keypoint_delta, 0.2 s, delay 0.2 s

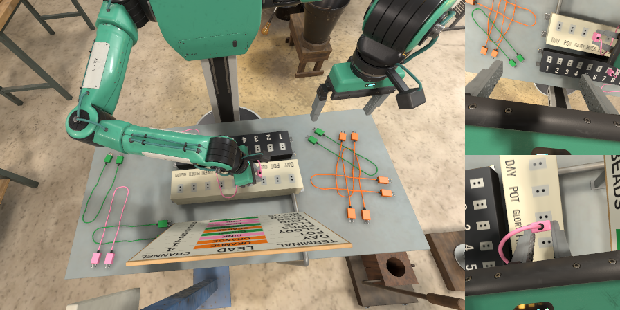R 36 662 250, 46 89 5, 12 0 -99, 24. L 216 402 295, 0 100 0, -100 0 -9, 110. Camera 818, -6 90 44, 100 7 0

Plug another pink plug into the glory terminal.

R512529505514495473507495520 L499500500501500499501500499
